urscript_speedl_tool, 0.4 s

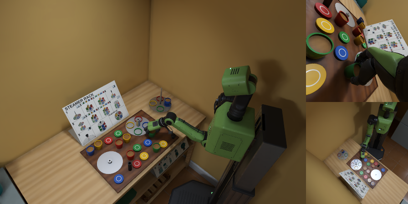R 48 1208 970, -3 94 34, -100 0 -9, 45, tips 15 17 124, 24 76 126, 6 77 125, -10 41 59. Base. Camera 1259, 3 69 73, 100 -4 0

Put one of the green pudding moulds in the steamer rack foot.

speedl(in_tool([-0.122, -0.007, -0.030, 0.10, 0.00, 0.29]), a=5)
rq_move(174)
set_thumb([0.000, 0.000, 0.000])
set_index([0.000, 0.000, 0.000])
set_middle([0.000, 0.000, 0.000])
set_ring([0.000, 0.002, -0.004])
set_base([0.000, 0.000, 0.000])
